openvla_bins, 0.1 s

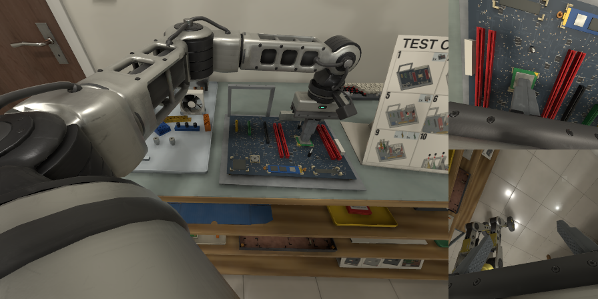R 515 210 -68, 0 71 70, 69 51 -51, 110. L 225 -37 515, 0 71 70, -100 -4 4, 0. Base. Head 46 45. Camera 373, 0 -71 -70

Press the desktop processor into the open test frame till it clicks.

128 128 128 128 128 128 255 128 131 131 128 128 128 0 128 128 128 128 128
